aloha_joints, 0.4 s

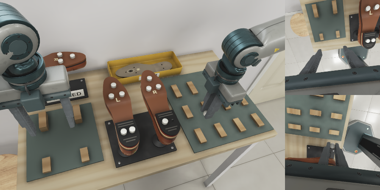R joints 127 19 -110 124 -63 67 -7, 427 -34 180, 0 0 -100, -98 -17 0, 17. L joints 139 78 -103 128 -60 110 -115, 362 414 276, 0 0 -100, 17 -99 0, 77. Torso joints 604. Base. Camera 77 268 736, 61 -14 -78, -14 -99 7
[2.418, 1.353, -1.802, 2.239, -1.041, 1.918, -2.011, 0.60, 2.210, 0.336, -1.922, 2.160, -1.103, 1.173, -0.125, 0.13, 0.604, 0.000, 0.000, 0.000]

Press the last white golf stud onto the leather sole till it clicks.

[2.419, 1.352, -1.801, 2.237, -1.040, 1.918, -2.011, 0.60, 2.241, 0.129, -1.825, 1.984, -0.987, 1.203, -0.089, 0.00, 0.603, 0.000, 0.000, 0.000]
